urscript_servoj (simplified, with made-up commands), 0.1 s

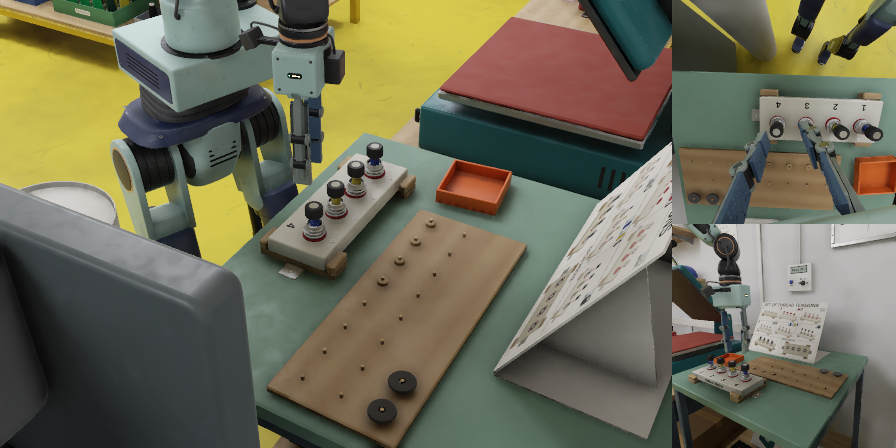R joints -26 21 -43 118 19 48 115, 432 -77 156, 0 -1 -100, -61 79 -1, 47. Torso joints 443. Base. Camera 1208 -640 771, -62 49 -61, 63 78 -1
servoj([-0.4590, 0.3670, -0.7497, 2.0567, 0.3275, 0.8331, 1.9995])
rq_move(168)
set_torso([0.443])
set_base([0.000, 0.000, 0.0000])

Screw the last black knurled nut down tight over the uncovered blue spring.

servoj([-0.4253, 0.2670, -0.6781, 2.1043, 0.2217, 0.8407, 1.6497])
rq_move(95)
